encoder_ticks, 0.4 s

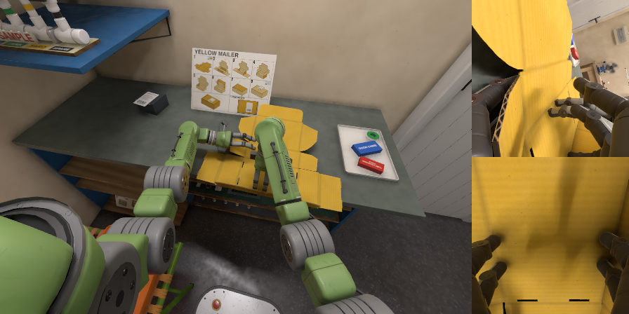R joints -26 20 38 54 50 -138 -103, 567 25 821, 8 0 -100, -100 -1 -8, 114, tips 18 -65 147, 18 65 146, -18 66 147, -18 -64 147. L joints 14 34 28 17 106 -105 89, 676 98 854, 23 -93 -30, -32 -37 87, 56, tips 18 34 146, 18 -39 147, -18 -35 147, -18 34 146. Torso joints 622. Base. Head 14 50. Camera 108 20 1464, 62 15 -77, 24 -97 0
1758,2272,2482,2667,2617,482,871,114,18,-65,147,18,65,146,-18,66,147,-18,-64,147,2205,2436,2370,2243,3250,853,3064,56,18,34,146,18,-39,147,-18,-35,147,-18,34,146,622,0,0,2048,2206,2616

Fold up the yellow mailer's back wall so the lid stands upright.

1777,2374,2440,2530,2679,455,885,114,18,-65,147,18,64,146,-18,64,147,-18,-64,147,2205,2443,2364,2241,3249,854,3062,38,18,34,146,18,-31,146,-18,-33,146,-18,34,146,622,0,0,2048,2205,2615
